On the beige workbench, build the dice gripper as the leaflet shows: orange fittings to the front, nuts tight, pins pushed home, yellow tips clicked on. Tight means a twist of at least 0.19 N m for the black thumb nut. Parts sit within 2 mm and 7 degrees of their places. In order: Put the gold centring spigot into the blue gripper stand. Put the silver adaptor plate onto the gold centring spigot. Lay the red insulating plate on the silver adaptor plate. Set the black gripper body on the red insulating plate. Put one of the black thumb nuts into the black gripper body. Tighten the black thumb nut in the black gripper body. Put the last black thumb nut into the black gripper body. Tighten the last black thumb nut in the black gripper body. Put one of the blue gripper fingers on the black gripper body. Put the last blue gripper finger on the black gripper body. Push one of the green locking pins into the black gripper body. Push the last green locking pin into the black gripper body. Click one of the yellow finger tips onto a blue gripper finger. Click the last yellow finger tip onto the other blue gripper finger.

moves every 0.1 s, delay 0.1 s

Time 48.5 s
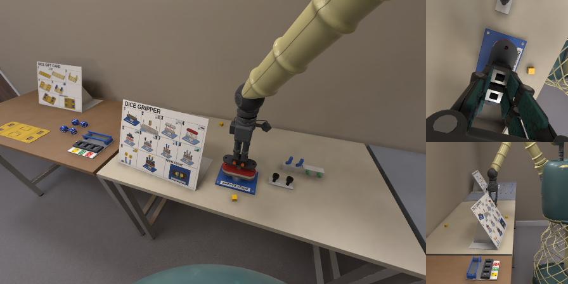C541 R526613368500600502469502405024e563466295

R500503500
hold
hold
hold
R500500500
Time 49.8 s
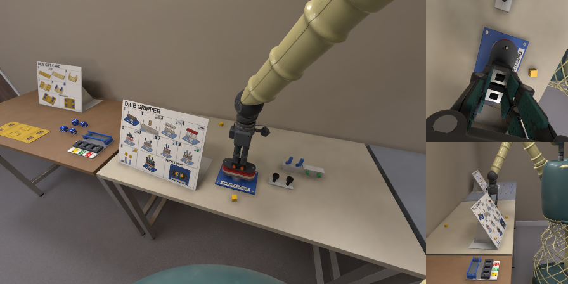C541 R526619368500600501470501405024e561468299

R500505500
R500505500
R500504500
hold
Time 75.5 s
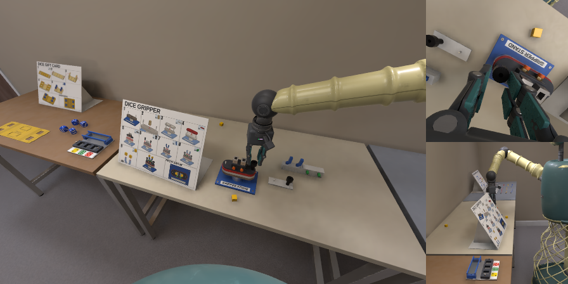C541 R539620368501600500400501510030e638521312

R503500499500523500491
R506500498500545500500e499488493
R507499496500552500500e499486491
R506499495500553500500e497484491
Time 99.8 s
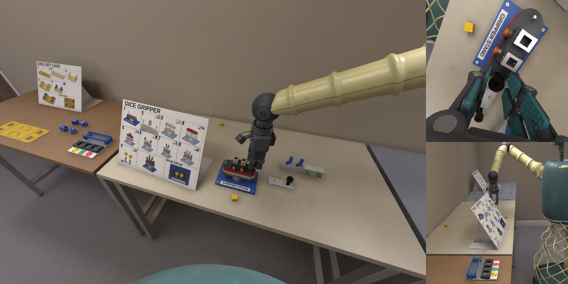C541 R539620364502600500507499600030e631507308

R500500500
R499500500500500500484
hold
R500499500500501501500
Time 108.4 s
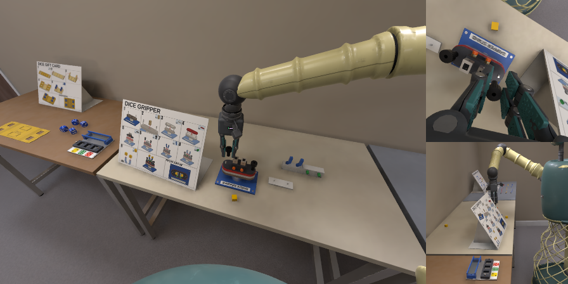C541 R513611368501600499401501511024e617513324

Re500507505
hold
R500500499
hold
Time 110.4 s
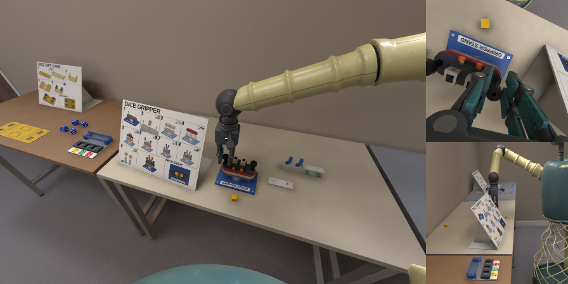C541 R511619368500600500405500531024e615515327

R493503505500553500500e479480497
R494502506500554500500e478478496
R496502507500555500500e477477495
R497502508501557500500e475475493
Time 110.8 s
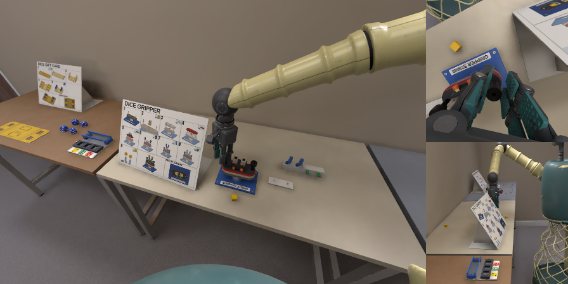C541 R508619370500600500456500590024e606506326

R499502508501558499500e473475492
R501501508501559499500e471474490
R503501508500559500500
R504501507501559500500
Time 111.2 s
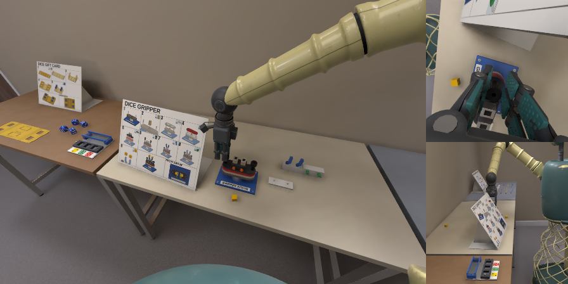C541 R509619374500600500551500586024e592493321

R506500506501559499500e464472485
R507500504500559498500e463474485
R508500502500559499500e461475484
R508500500500559499500e458475482
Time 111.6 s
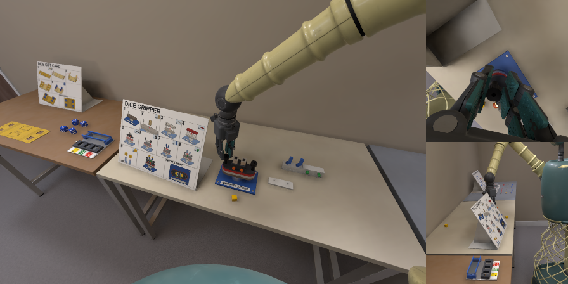C541 R511619376499600500597501525024e582485316

R508500499500558498500e456477481
R506499498500547498500e463483484
R503499499500524498500
R500499500500506499500
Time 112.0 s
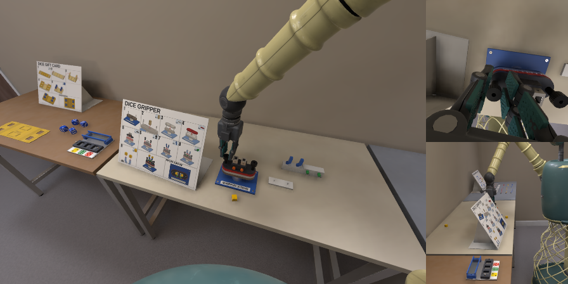C541 R514619376500600501588500452024e566476309

hold
R500499500500500500500
R500499500500500500510
R500499500500500500506
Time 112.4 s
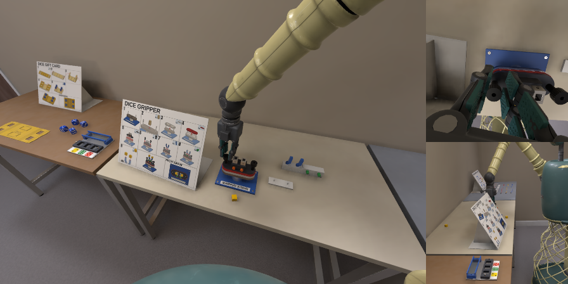C541 R514619376500600500587500450024e564475308

hold
hold
R498500501500489500500
R494500502500465500500
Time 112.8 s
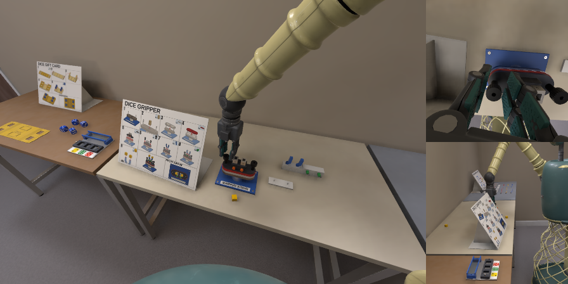C541 R514619376500600501588500452030e564475308

R492501501500448500500e536519517
R491501500500442500500e541523519
R491500498500441500500
R491500497500442500500
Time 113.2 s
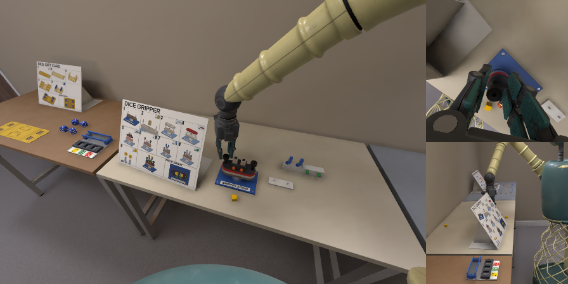C541 R511619376501600501596499527030e577482314

R492500495499442500500e534527516
R494500494499441500500e535528515
R497501493500441501500e532527513
R498500491500442501500e529525510
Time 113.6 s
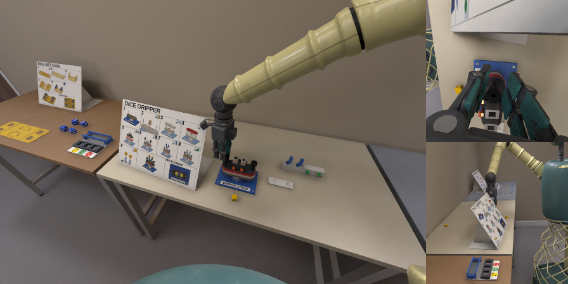C541 R508619374501600501540499592030e591493321

R499500491500443500500e527525509
R501500491500443500500e525525508
R503501492499444500500e524524507
R505500494499446500500e524523505
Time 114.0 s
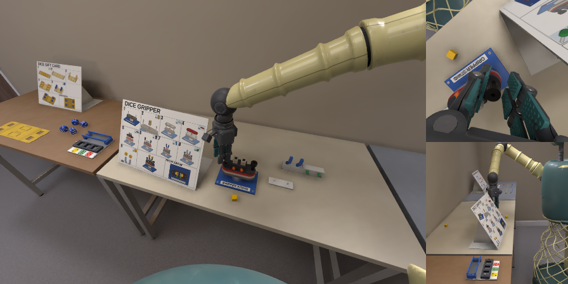C541 R508619370501600501446500584030e606507326

R506500495500447500500e522523504
R507500495500447500500e521522503
R507500496500449500500e519521502
R504500499500467500500
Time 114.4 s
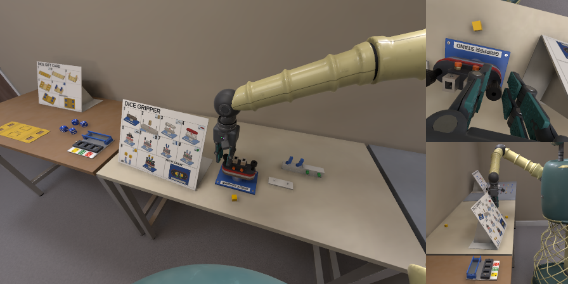C541 R511619368501600501404500530030e613514327

R501501500500488500500
hold
hold
R497499501499523500490
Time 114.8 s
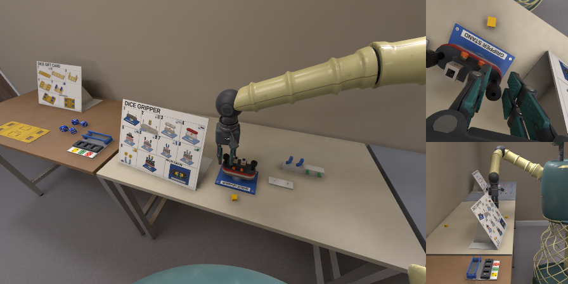C541 R512619368500600501400500510030e616517327

R494499502500545500500e484482498
R492499503500553500500e481480498
R493499504500554500500e480479497
R494499505500554500500e477477496
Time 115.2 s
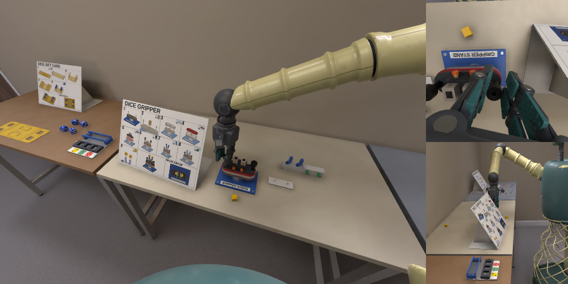C541 R509619369500600500426500567024e611512327

R495499507500555499500e476476494
R496499508500556499500e475476493
R498499508501557499500e474475491
R500499508501558500500e473473489
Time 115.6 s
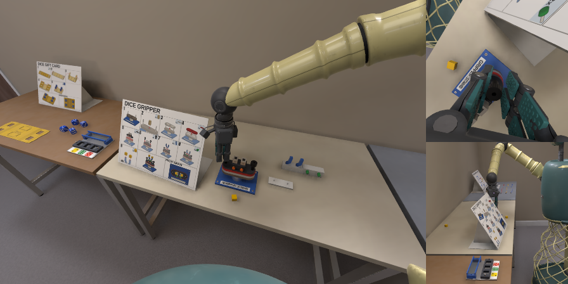C541 R508619372500600499501501600024e601502325

R502499508501559499500e471472488
R504499507501559499500e469473487
R505499506501559499500e467473485
R506499504501558499500e465473484
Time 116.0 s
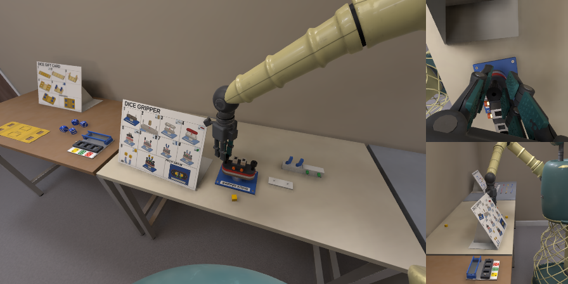C541 R510619375500600500585500553024e586488318

R507499503501558499500e462474483
R508499501500559499500e460475482
R508499499500559499500e457477481
R506499499500545498500e464483485
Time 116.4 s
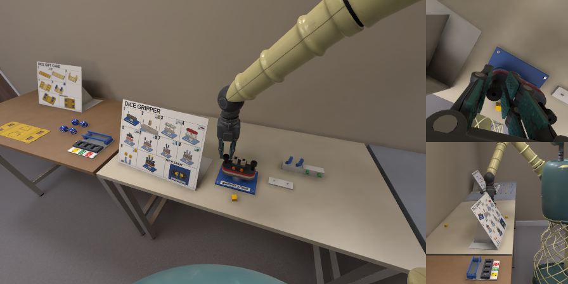C541 R513619376499600500598501478024e575480313

R502499499500522498500e480492492
hold
hold
hold
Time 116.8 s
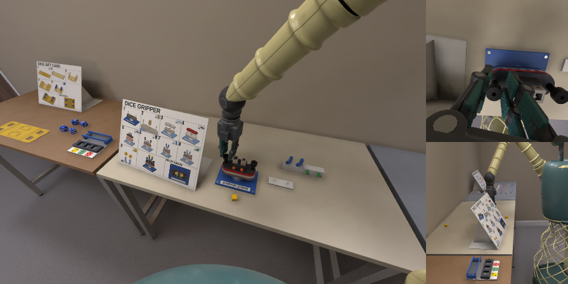C541 R514619376500600500586500450024e565475309

R500499501500499500510
R500499501500499500505
hold
hold
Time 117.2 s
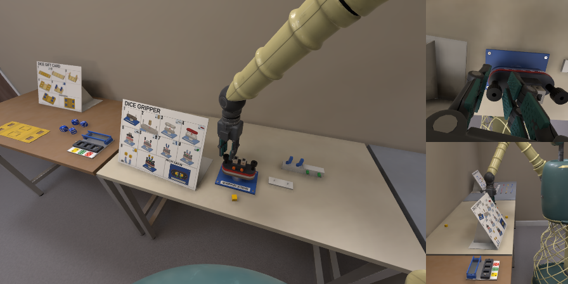C541 R514619376500600500587500450030e565476309

R497500500500486500500
R494500501500463500500
R492501501500447500500e537520518
R492501500500442500500
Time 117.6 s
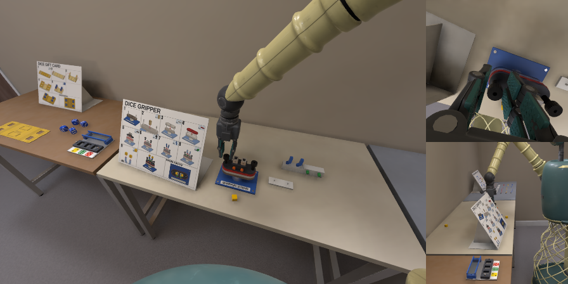C541 R513619376501600501599499484030e570478311

R491500499500441501500
R491499496500441501500e535526516
R493500495500442500500e533527516
R495501494500442500500e530527515
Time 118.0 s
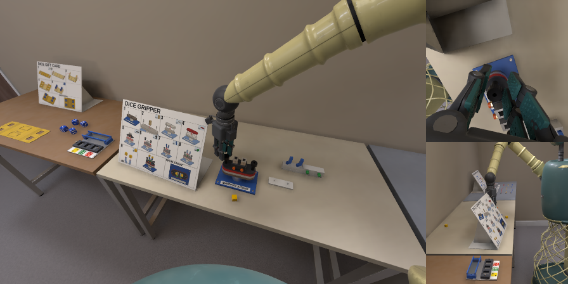C541 R509619375500600501574499567030e586488318

R496501492500442500500e529527513
R497500491500441500500e528526510
R499499491499442500500e526526509
R501500492499443500500e525525508
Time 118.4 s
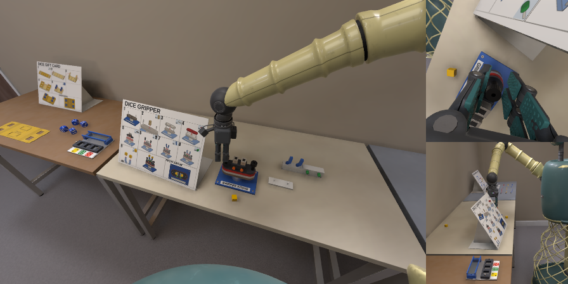C541 R508619372501600501494499600030e599500324

R503501493500445501500e524523506
R505500493500446501500e523522504
R506500494500446500500e521522503
R507500495500447500500e520523503
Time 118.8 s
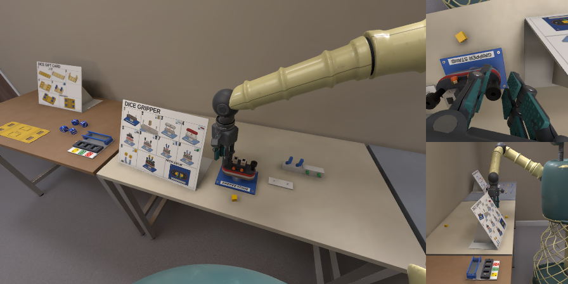C541 R509619369500600501422500563030e609510327

R507500497499451500500e518521503
R504500499499469500500e510512502
R501501500500489500500e502504501
R499500500
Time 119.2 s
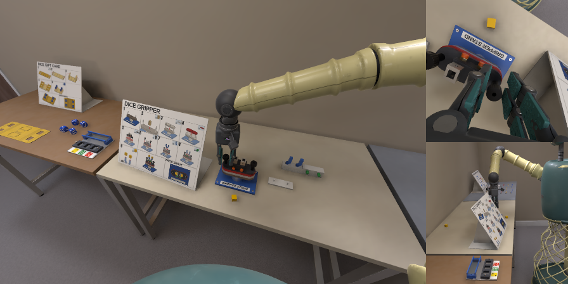C541 R512620368500600500401500510030e616518328

hold
R499500500500504500491
R497500501500523500500e492492499
R494499502500543500500
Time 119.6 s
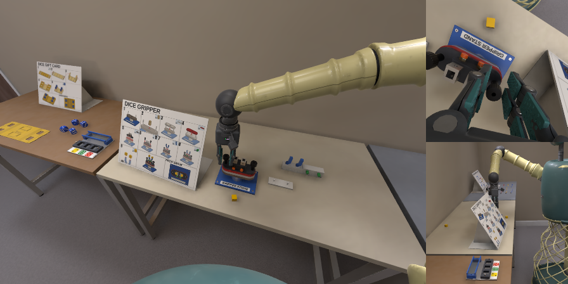C541 R511620368500600500401500516030e616518328

R492499503500552500500e481480498
R493500504500553499500e480480498
R494500505500553500500e479478496
R496500507500555500500e478477494
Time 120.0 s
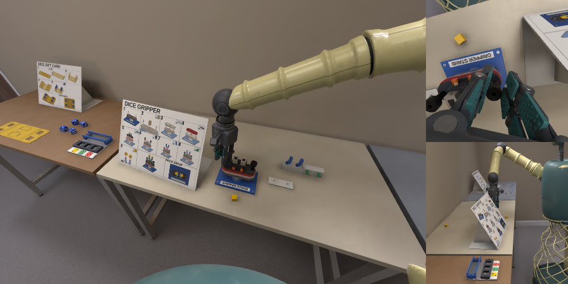C541 R509619369500600500441500581024e609510327

R497499508500557500495e477476493
R499499508501558499500e475475492
R501499508501558499500e473474490
R503499508501558499500e471473488
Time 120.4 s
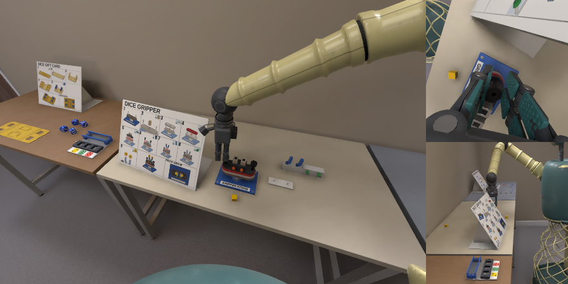C541 R508620373500600500523500597024e599500324

R504499507501558499500e470473487
R506499506501559499500e468473486
R507499504500559499500
R508499503500558499500
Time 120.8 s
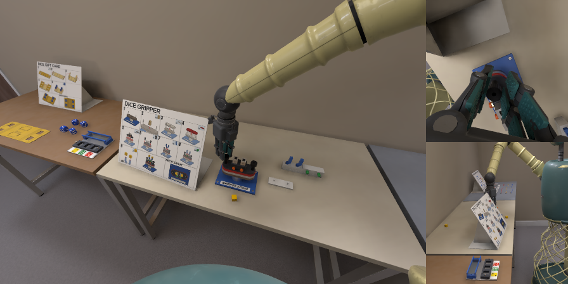C541 R510620376499600500590500543024e587489319

R508499501500558498500e460475482
R508499499500559498500e459477481
R506499499500545499500e466482485
R503499499500521499500e481491492
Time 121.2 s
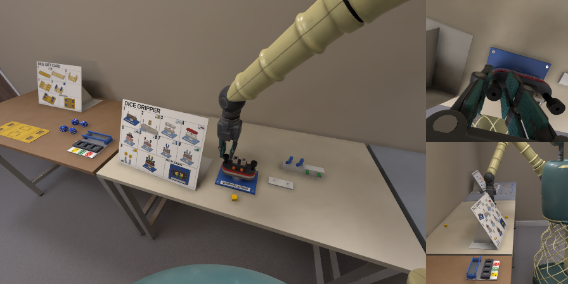C541 R514619376499600500591501459024e572478311

R501499500500505499500
hold
hold
R500500500500500500500
hold
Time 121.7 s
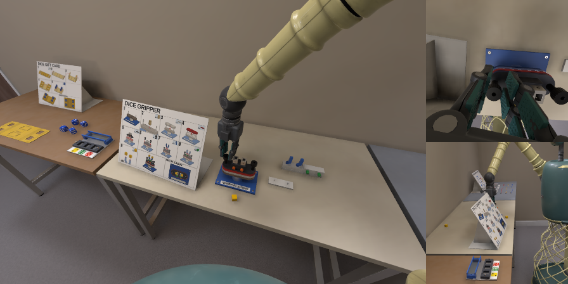C541 R514619376500600500586500450024e567476309

hold
hold
R500500500500500500510
R500500500500500500505
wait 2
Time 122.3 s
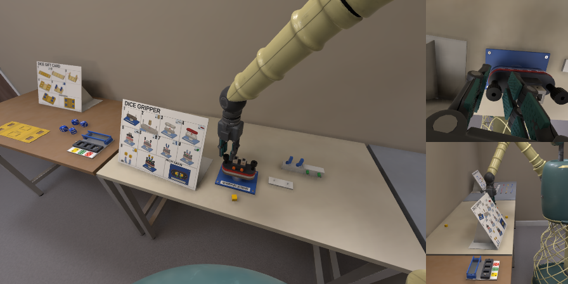C541 R514619376500600500586500450030e567476309

R498500500500490499500
R495499502500467499500
R492499502500449500500e535519516
R492500501500443501500e540524518
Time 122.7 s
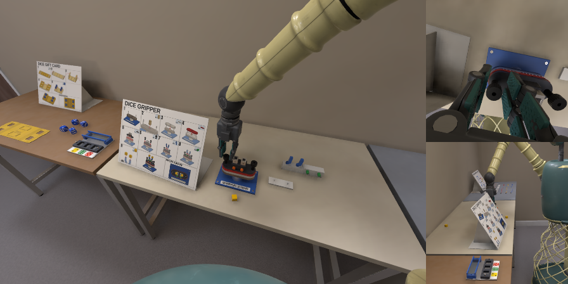C541 R514619376501600500595499470030e570478311

R492500499500441501500e537525518
R491500497500441500500e534525517
R491500495500442500500e531526515
R493501493500442500500e530527513
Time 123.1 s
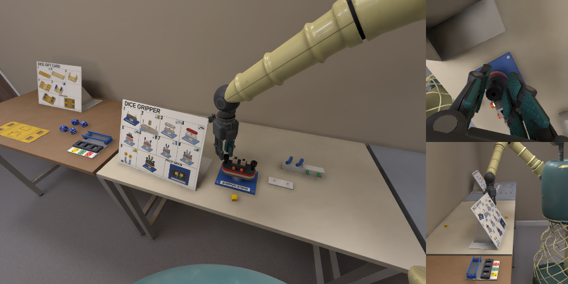C541 R510619376501600500584499555030e586488319

R496500492500442500500e529526512
R498500492500441501500e528525511
R499500492499442501500e526525509
R501501491500443500500e524525508
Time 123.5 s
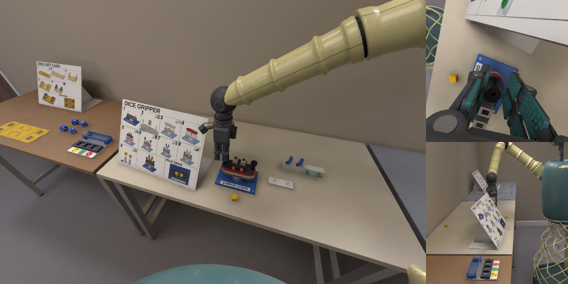C541 R508619373500600501510499599030e599500324

R503501492500444500500e523524506
R504500493500446500500e522523505
R505500494500447500500e522523504
R506500495499447500500e521521503
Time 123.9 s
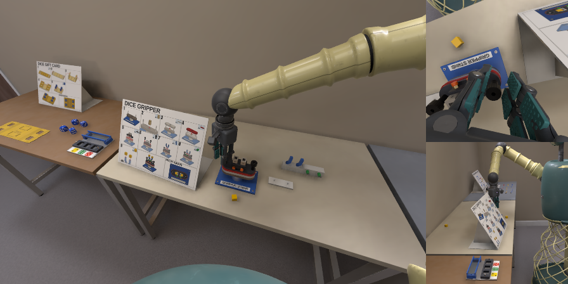C541 R509619369501600501425500566030e611512327

R507500497499448500500e519521503
R505500498500465500500e513514501
R502500499500486500500
hold
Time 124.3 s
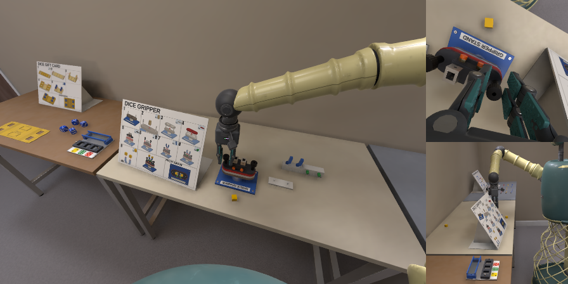C541 R512619368500600501401500513030e616518328

R499500500
R499500500500502500491
R497500501500518500500
R494500502500539500500e486485499
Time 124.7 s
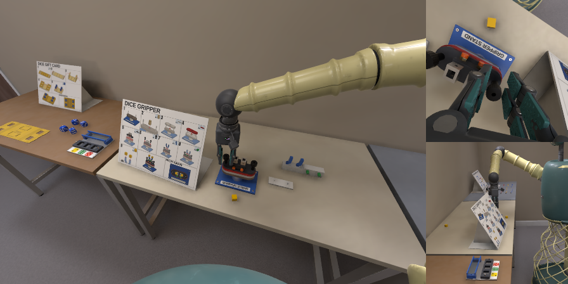C541 R512619368500600500401500511029e617518328

R493500503500551500500e482481498
R493500505500554500500e480479497
R494500506500554499495e478478496
R495500507501555499500e478477495
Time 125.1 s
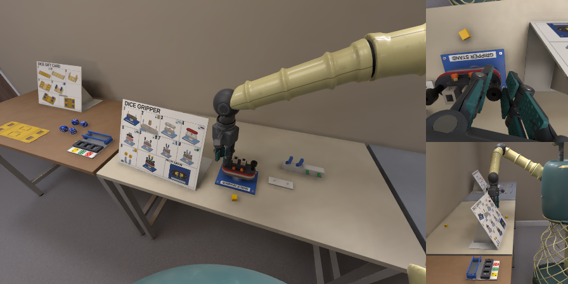C541 R509619369500600500430500572024e610511327

R497500508501556499500e477475493
R499500508501557500500e476474492
R501499508501558500500e475474490
R503500508500558499500e472473489
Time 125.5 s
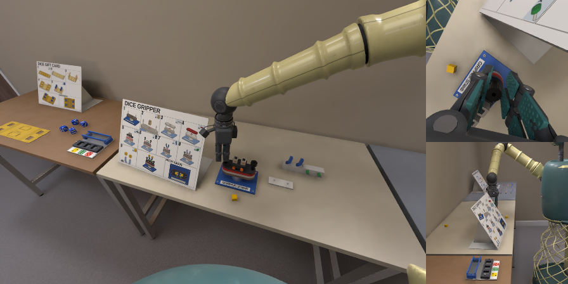C541 R508619372500600500508500600024e600501324

R504500507500559499500e470473487
R506499506501559499500e469473486
R507499504501558499500e467473485
R508499502500558499500e464473484
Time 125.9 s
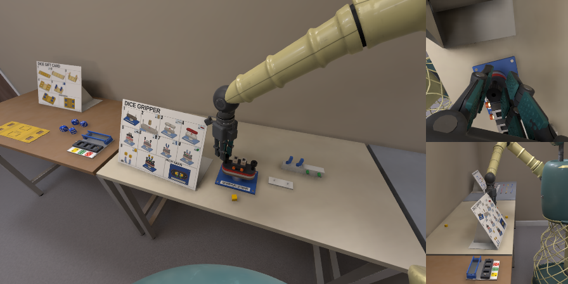C541 R510619376500600500582500557024e588490319

R508499501500559499500e461475482
R508499499500559498500e458476481
R506499498500549498500e462481484
R503499498500526498500
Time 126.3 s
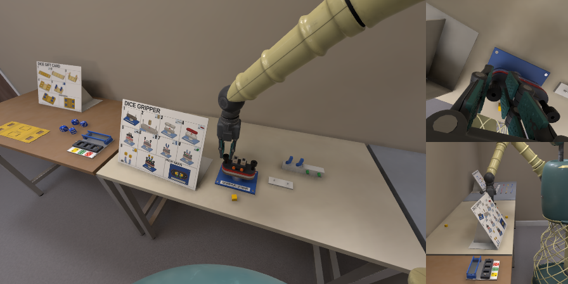C541 R513619376499600500596501471024e573479312

hold
R499499500
R499499500500500500500
hold
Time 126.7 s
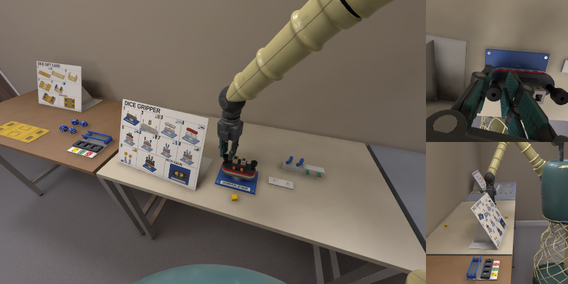C541 R514619376501600501587500450024e567476309

hold
R499499500500500500510
R499499500500500500506
hold
